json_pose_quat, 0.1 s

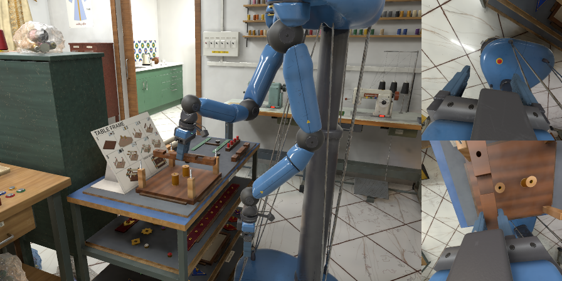R 461 132 970, 20 -5 -98, -25 -97 0, 28. L 176 216 623, 0 0 -100, 0 -100 0, 94. Base. Camera 154 1357 1436, 14 -94 -30, -99 -15 0
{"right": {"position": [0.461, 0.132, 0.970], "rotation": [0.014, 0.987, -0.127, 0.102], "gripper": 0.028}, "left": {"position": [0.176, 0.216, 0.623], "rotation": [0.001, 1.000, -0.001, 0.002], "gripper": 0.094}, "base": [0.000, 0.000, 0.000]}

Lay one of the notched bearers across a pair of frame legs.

{"right": {"position": [0.492, 0.143, 0.970], "rotation": [0.013, 0.987, -0.127, 0.103], "gripper": 0.000}}
